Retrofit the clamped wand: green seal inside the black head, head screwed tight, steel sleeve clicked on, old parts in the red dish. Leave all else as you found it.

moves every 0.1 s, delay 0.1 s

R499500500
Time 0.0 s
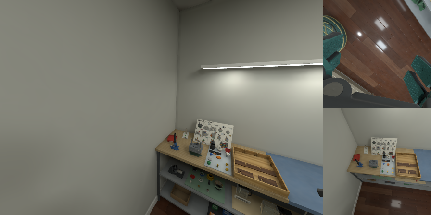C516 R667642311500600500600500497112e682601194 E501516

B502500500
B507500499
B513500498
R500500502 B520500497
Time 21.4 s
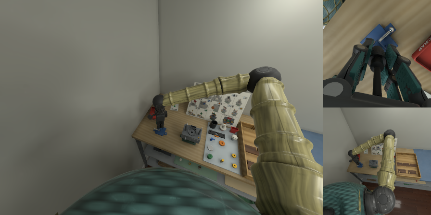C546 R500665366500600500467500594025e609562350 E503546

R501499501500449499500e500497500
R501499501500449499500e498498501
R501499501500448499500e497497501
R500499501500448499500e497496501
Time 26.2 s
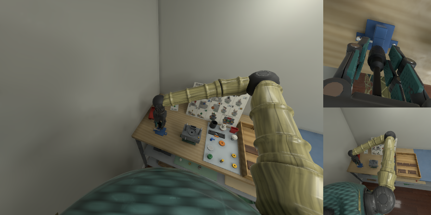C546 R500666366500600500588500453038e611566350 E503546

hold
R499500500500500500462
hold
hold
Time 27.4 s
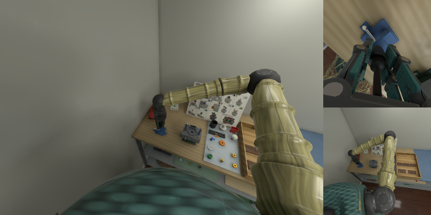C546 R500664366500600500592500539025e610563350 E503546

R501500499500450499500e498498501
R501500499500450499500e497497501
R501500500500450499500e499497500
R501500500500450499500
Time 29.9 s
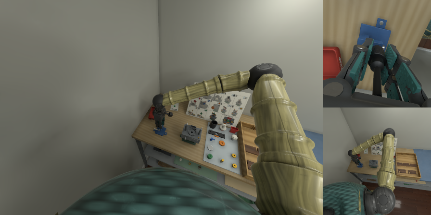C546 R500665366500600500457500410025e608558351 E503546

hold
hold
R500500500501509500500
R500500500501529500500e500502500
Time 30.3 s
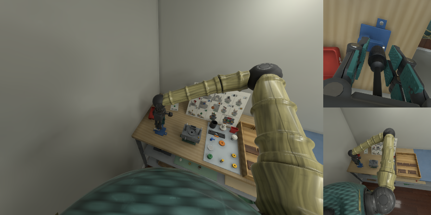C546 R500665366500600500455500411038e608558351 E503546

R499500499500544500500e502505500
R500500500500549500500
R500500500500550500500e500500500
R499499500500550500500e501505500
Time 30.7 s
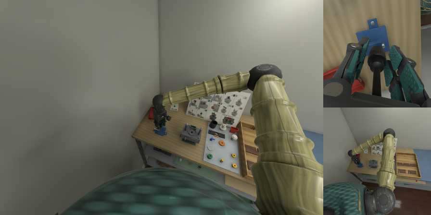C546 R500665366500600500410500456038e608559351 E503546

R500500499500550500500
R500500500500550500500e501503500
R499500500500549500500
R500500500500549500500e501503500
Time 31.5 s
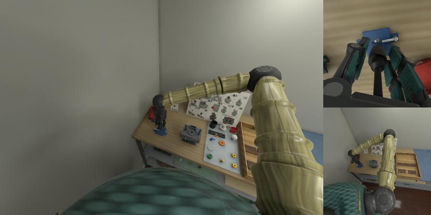C546 R500665366500600500450500587038e609561351 E503546

R500500499500549500500e501504500
R500500500500550500500e501503500
R500500500500550500500e503503499
R500500500500550500500e503504499
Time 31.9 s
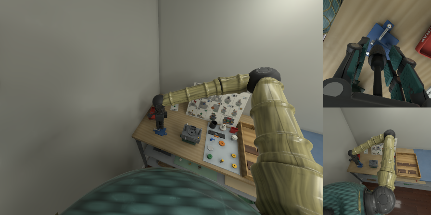C546 R500665366500600500523500597038e609563350 E503546

R500500500501550500500e501502500
R499500500501549500500e502502500
R499501499500549500500
R500500500500550500500e500503500
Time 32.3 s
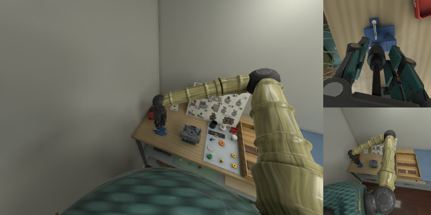C546 R500665366500600500577500563038e610564350 E503546

R500499500500550500500e503505499
R500500499500549501500e502505499
R499499500500547500500e501503500
R499499500500539500500
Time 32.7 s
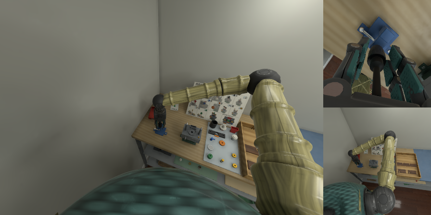C546 R500665366500600500599500484038e610565350 E503546

R499501499500527500500e501503500
R500500500500513500500
R500500500500504500500
hold
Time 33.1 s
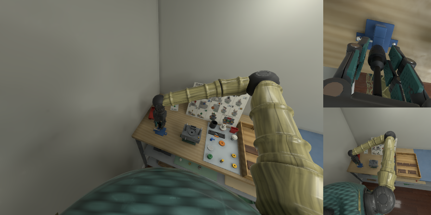C546 R500665366500600500588500452038e611566350 E503546

R500500499500500500462
R500500500
hold
hold
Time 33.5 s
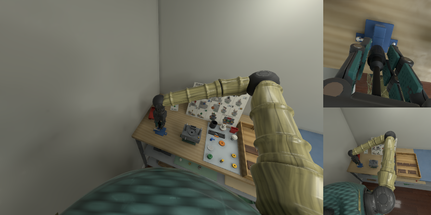C546 R500665366500600500588500452025e611566350 E503546

R500500499500493500500
R500500499500475500500e499498500
R500500499500458500500e499498500
R500500500500451500500e500498500
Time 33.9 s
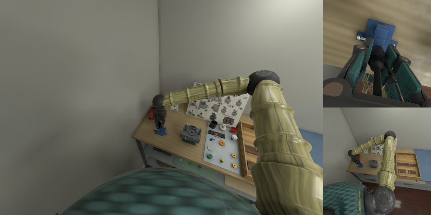C546 R500665366500600500597500475025e611565350 E503546

R500500500500450500500e500497500
R500500500500449500500e499497500
R500500500500450499500e500497500
R500500500500450499500
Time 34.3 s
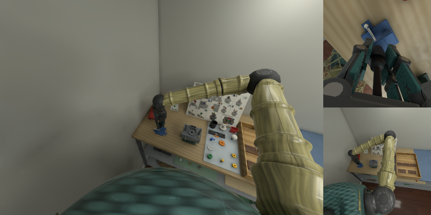C546 R500665366500600500587500549025e610563350 E503546

R500500500500450500500e500496500
R500500500500450500500e501498500
R501500500500450499500e498498501
R501500500500450499500e497497501
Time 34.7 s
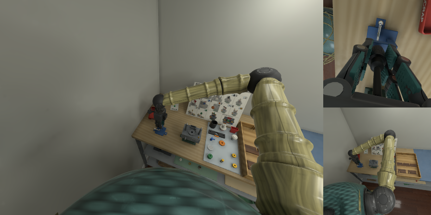C546 R500665366500600500530500595025e610563350 E503546

R500500500500450500500e499497500
R500500500500450500500e499497500
R500500500500450499500e497497501
R501500500500450499500e500497500
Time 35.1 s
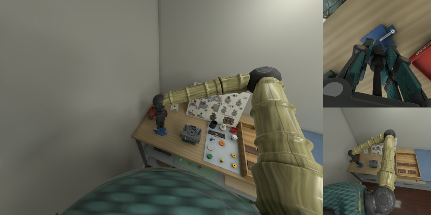C546 R500665366500600500456500590025e609561351 E503546

R501500500500450500500
R501500500500451500500e498496500
R500500500500450499500e498499501
R500500500500450500500e500499500
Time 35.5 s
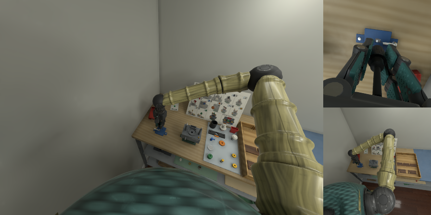C546 R500665366500600500407500536025e609560351 E503546

R500500500500450500500e500499500
R500500500501450499500
R500500500500450500500e500498500
R500500500500450500500
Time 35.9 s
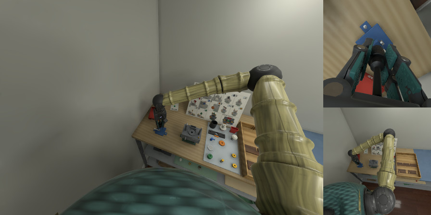C546 R500665366500600500408500462025e608559351 E503546

R500500500500450500500e499498500
R500500500500454500500e500500500
R500500500500471500500
hold
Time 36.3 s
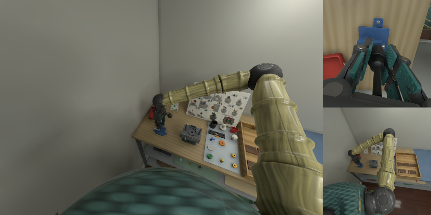C546 R500665366500600500453500412025e608558351 E503546

hold
hold
R500500500500500500513
hold
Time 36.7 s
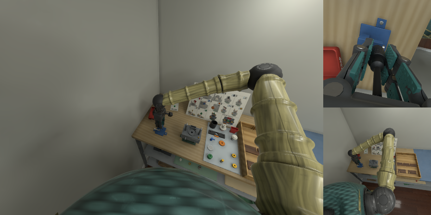C546 R500665366500600500457500410026e608558351 E503546

hold
hold
R500500500500511500500e500502500
R500500500501531500500e500503500
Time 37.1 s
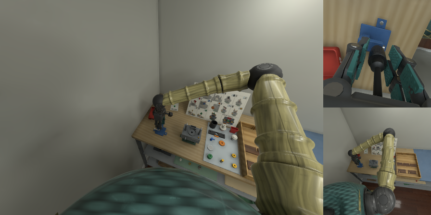C546 R500665366500600500451500413038e608559351 E503546

R500500499501545500500
R500499499500549500500e500501500
R499499500500550500500e501504500
R499500500500550500500e501504500
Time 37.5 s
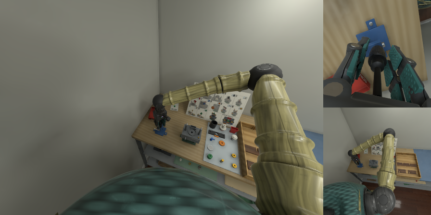C546 R500665366500600500406500466038e608559351 E503546

R500500500500549500500
R500500500500549500500e501501500
R499500500500550500500e502504500
R500500499500550500500e501504500
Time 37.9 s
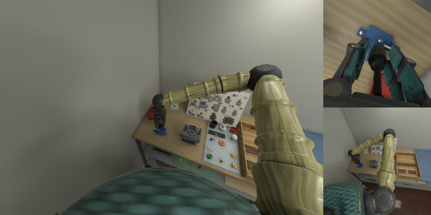C546 R500665366500600500408500540038e609560351 E503546

R500500500500549500500e501502500
R500500500501549500500e500502500
R500500500501550500500e500502500
R500499500500550500500e503503499
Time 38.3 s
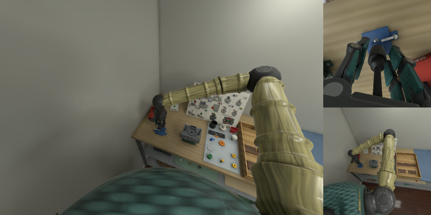C546 R500665366500600500460500592038e609561351 E503546

R500499500500550500500
R500500500500550500500e500503500
R499499500500549500500e501504500
R499501499500549500500e502504500
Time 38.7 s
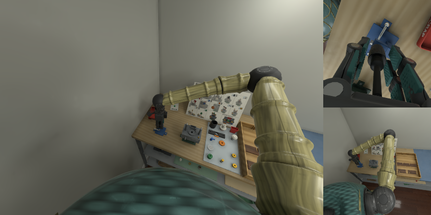C546 R500664366500600500534500594038e609562350 E503546

R500501499500550500500e501503500
R500500500500550500500e501503500
R500500500501549500500e503504499
R500500500501549500500
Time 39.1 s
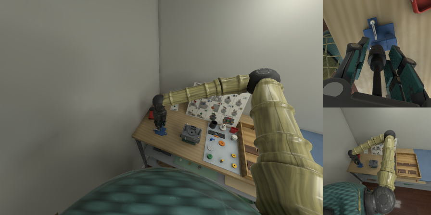C546 R500665366500600500589500546038e610564350 E503546

R499499500500550500500e501503500
R499498500500550500500e502504500
R500501500500546500500
R500501500500537500500e500503500
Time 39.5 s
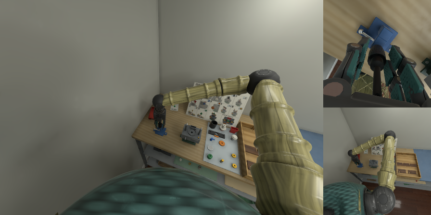C546 R500665366500600500597500475038e610565350 E503546

R499500500500526500500
R500500499500513500500
hold
hold
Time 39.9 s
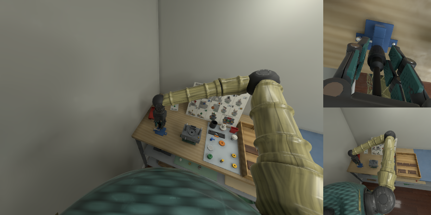C546 R500665366500600500588500452038e610565350 E503546

R499499500500500500462
hold
hold
hold
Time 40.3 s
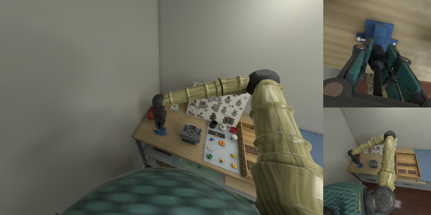C546 R500665366500600500588500452025e610565350 E503546

R500500500500492500500e503502499
R500499500500472500500
R500499500500456500500e500497500
R500498500500451500500e500497500
